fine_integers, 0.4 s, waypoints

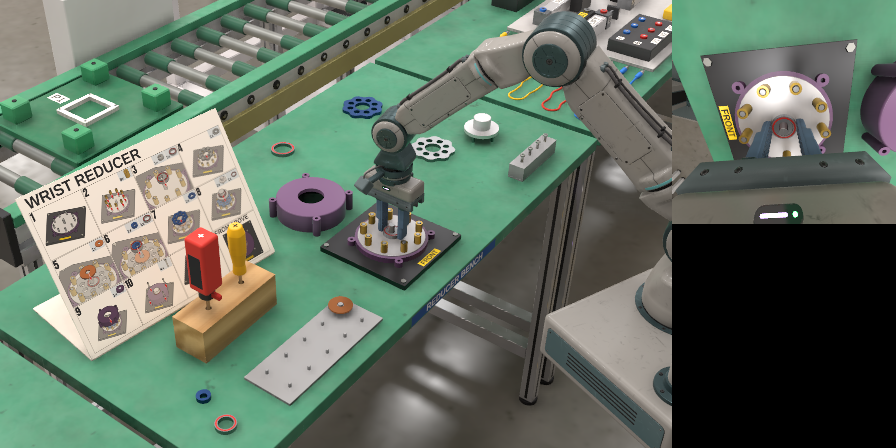R 532 290 40, -1 0 -100, 93 37 -1, 35. Base. Camera -707 1140 1152, 70 -41 -59, -51 -86 0
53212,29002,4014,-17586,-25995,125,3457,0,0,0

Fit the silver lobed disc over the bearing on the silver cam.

53159,29069,4163,-17585,-25993,125,4457,0,1,1
